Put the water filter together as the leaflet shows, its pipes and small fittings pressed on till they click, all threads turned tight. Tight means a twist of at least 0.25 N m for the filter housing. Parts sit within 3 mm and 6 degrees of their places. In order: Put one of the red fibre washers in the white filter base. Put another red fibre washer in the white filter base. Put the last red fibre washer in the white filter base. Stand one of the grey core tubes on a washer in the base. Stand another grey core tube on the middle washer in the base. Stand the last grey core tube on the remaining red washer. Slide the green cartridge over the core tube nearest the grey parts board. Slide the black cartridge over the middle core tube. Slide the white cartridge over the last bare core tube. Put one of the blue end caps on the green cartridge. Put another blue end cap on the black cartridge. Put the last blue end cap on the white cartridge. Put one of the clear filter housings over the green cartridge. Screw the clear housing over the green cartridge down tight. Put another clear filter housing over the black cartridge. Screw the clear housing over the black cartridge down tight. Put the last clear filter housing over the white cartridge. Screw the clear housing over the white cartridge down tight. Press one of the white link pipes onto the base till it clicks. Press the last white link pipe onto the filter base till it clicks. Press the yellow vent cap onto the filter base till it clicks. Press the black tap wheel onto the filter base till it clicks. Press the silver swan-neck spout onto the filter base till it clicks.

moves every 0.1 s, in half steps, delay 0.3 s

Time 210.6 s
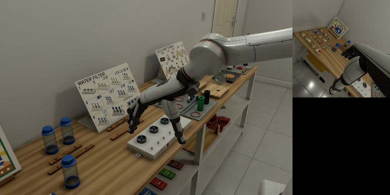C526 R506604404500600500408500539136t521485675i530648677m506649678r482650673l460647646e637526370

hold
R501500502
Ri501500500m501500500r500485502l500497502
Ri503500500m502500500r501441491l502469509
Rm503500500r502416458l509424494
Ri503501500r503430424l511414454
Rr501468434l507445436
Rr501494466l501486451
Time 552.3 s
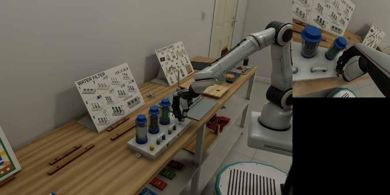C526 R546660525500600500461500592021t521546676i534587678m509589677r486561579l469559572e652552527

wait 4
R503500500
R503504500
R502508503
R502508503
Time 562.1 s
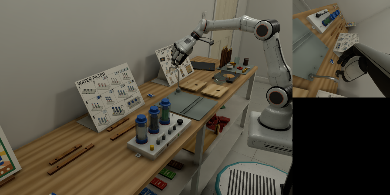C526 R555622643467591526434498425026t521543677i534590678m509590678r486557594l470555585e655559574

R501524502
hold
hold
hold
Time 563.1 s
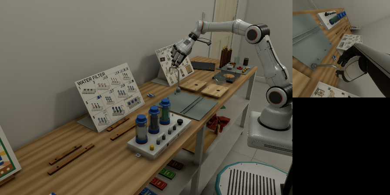C526 R555628651466590526439500420026t521543677i534590678m509590678r486557594l470555585e652563579

R501508494
R498518491498498501500
R499524493
R500524497
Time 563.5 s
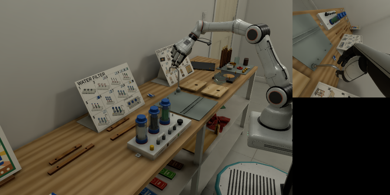C526 R555628650466590526439501420026t521543677i534590678m509590678r486557594l470555585e652563579

R502520499
R503516498
R503508498
R502500499
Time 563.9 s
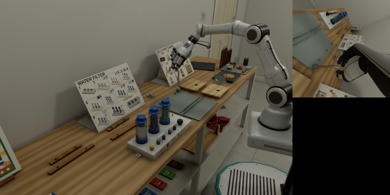C526 R554634649466590525440500420026t521543677i534590678m509590678r486557594l470555585e652563579

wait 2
Rt500503500i500496500m500496500
Rt500506500i500494500m500494500
Ri500494500
Rt500505500i500494500m500494500
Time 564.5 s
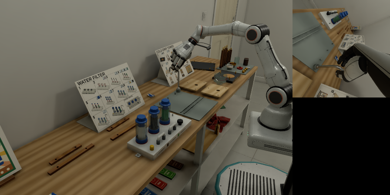C526 R555636649466591525440500420026t521543677i534590678m509590678r486557594l470555585e652563579

Rt500505500i500494500m500494500
Rt500505500i500494500m500494500
Rt500500499m500499499
Rt501514495i499493497m500494496r500500498l501500498
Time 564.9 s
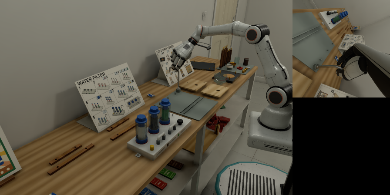C526 R555636649466591525440500420013t522549677i534583678m509584678r486557594l470555585e652563579

Rt503528489i497488494m499488493r500500496l501500496
Rt504538484i496483492m499483492r500500496
Rr500500496l501501496
Rr500500496l501501496
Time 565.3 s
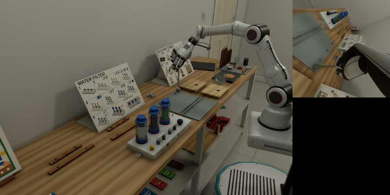C526 R555636649466591525440500420008t522551676i534579678m509580677r486557593l470556584e652563579

Rr500500496
Rr500501496l500501497
Rr500501496l500501497
R502496499
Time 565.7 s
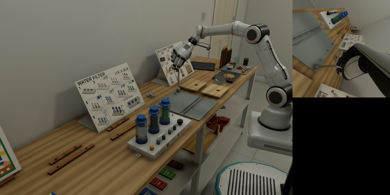C526 R555636649466591525440500420006t522552676i534579678m510579678r486557588l470556579e652563579

R502486499r499501496l500501497
R502476499
R502470499
R502468496r500502498l500501498
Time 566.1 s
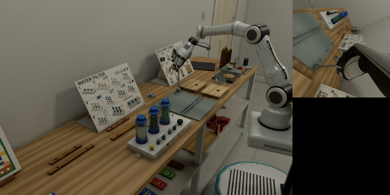C526 R555635649466591525440499420006t522552676i534579678m510579678r486558583l470558575e652563579

R500460490500502500500
R497450480500506500500
R492454448500516500500
R487466414503528500500
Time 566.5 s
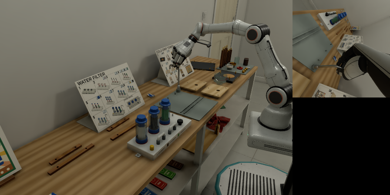C526 R555630649466590525440499420006t522553676i534579678m510579678r486559581l469559573e652563579

R481476391503540500500
R479482382503546500500
R481488391503546500500
R485490405501542502500
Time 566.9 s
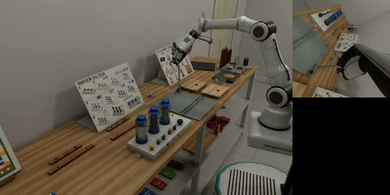C526 R553622639469590529431500428006t522553676i534579678m510579678r486560580l469559572e657556568

R488490419501538502500
R488490429501534502500
R489492433501532502500
R488494439501528502500
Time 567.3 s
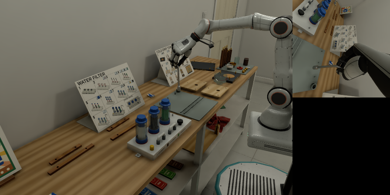C526 R550619615483590540409501459006t522553676i534579678m510579678r486560580l469559572e671547544

R489492440501528502500
R489492440501528502500
R488492439503530500500
R487494437502532499500
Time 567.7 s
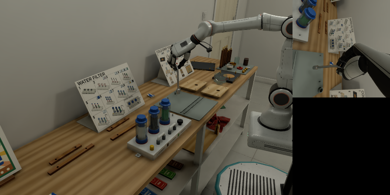C526 R548618603492590544402501479006t522553676i534579678m510579678r486560580l469559572e675547540

R486494430500536500500
R484494421501540502500
R482490408503546500500
R479490398502550499500t504534486m497483491r499501499
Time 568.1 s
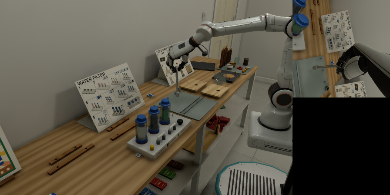C526 R546617590503589545400501503006t522553676i534579678m510579678r486560580l469559572e676547538

R479492398502546499500
R481494401503542498500
R485502413502534496500
R490518432499522496500
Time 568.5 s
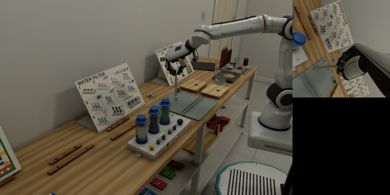C526 R543615571516589543407500536006t522553676i534579678m510579678r486560579l469559572e668548537

R495530458498512497500
R500534480499506498500
R502528493
R503514500499500498500
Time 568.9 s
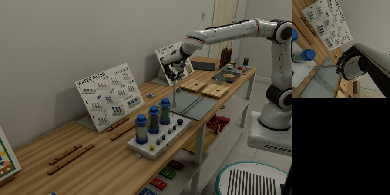C526 R540616552526588539419499558005t522553676i534580678m508579678r485560579l469559572e654551532

hold
hold
hold
R503498500
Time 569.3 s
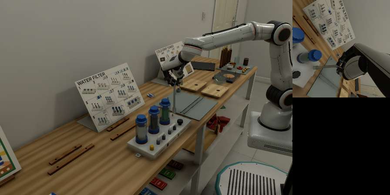C526 R540622549528588538420500560005t522553676i534580678m508579678r485560579l469559572e651552530

R504498502
R505498504
hold
hold
hold
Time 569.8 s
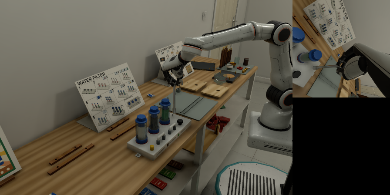C526 R540622549528588538420500560005t522553676i534580678m508579678r485560579l469559572e651552530

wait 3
R502504503501500504500
R504510505503500508500
R506510505503500508500
R505508506
R504504505
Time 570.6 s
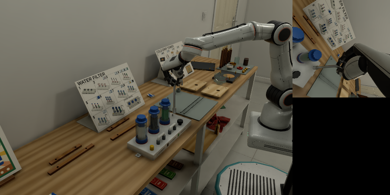C526 R540622549527588538420499560005t522553676i534580678m508579678r485560579l469559572e652552531

hold
hold
hold
R501500502
